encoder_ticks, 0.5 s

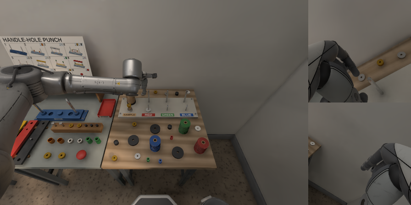R joints -5 86 47 126 91 -96 32, 435 -517 452, 0 0 -100, 100 0 0, 71, tips 9 -10 133, 17 108 136, 6 47 80, -11 44 72. L joints 72 43 -83 107 39 -69 94, 683 46 149, -1 -12 -99, -100 -1 1, 21, tips 16 -25 122, 17 -77 124, 7 -47 80, -11 -43 71. Torso joints 752. Base. Head 0 48. Camera 133 -2 649, 67 0 -74, 0 -100 0
1993,3022,2584,3483,3086,958,2412,71,9,-10,133,17,108,136,6,47,80,-11,44,72,2868,2532,1109,3267,2497,1265,3119,21,16,-25,122,17,-77,124,7,-47,80,-11,-43,71,752,0,0,2048,2047,2594

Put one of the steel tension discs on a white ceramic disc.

1994,3022,2585,3481,3087,957,2412,71,9,-10,133,17,112,134,7,47,81,-11,43,72,2869,2522,1055,3073,2624,1578,2768,21,15,-25,122,17,-77,123,7,-47,81,-11,-43,72,751,0,0,2048,2047,2594
